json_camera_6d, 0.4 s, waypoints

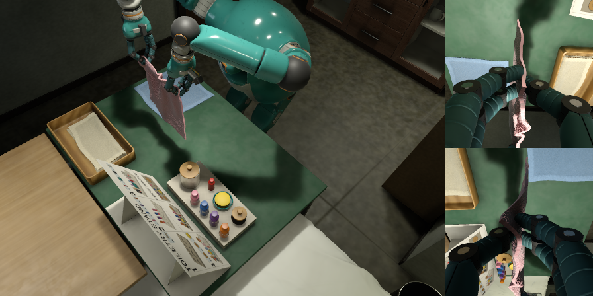R -258 -294 1110, 5 69 72, 74 -51 44, 0, tips 0 -8 146, 12 3 147, -12 4 148. L -136 -180 1036, -18 48 86, -74 51 -44, 0, tips 0 8 145, 12 -3 146, -12 -3 147. Base. Camera 1057, 5 -58 -81
{"right": {"position": [-0.258, -0.294, 1.110], "rotation": [-0.674, -0.505, 0.540, 0.737, -0.513, 0.440], "gripper": 0.000, "thumb": [0.000, -0.008, 0.146], "index": [0.012, 0.003, 0.147], "middle": [-0.012, 0.004, 0.148]}, "left": {"position": [-0.136, -0.180, 1.036], "rotation": [0.647, 0.717, -0.260, -0.739, 0.508, -0.442], "gripper": 0.000, "thumb": [0.000, 0.008, 0.145], "index": [0.012, -0.003, 0.146], "middle": [-0.012, -0.003, 0.147]}, "base": [0.000, 0.000, 0.000]}

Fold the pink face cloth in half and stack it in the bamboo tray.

{"right": {"position": [-0.295, -0.296, 1.099], "rotation": [-0.675, -0.517, 0.526, 0.737, -0.443, 0.510], "gripper": 0.000, "thumb": [0.000, 0.016, 0.134], "index": [0.012, -0.015, 0.138], "middle": [-0.012, -0.015, 0.138]}, "left": {"position": [-0.173, -0.183, 1.027], "rotation": [0.651, 0.709, -0.273, -0.719, 0.459, -0.522], "gripper": 0.000, "thumb": [0.000, -0.014, 0.133], "index": [0.012, 0.013, 0.138], "middle": [-0.012, 0.015, 0.137]}, "base": [0.000, 0.000, 0.000]}
